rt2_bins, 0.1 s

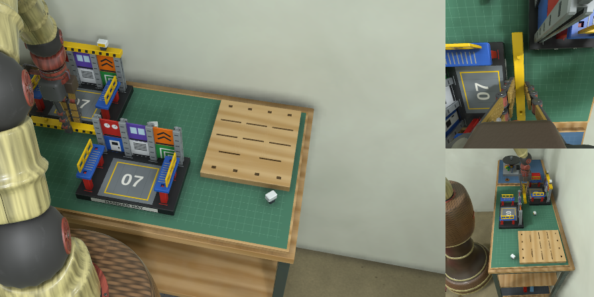R 596 212 67, 0 0 -100, -100 3 0, 21. Base. Camera -283 -338 1094, 64 10 -76, 16 -99 1

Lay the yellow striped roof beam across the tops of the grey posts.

0 127 123 145 128 128 128 236 128 128 128
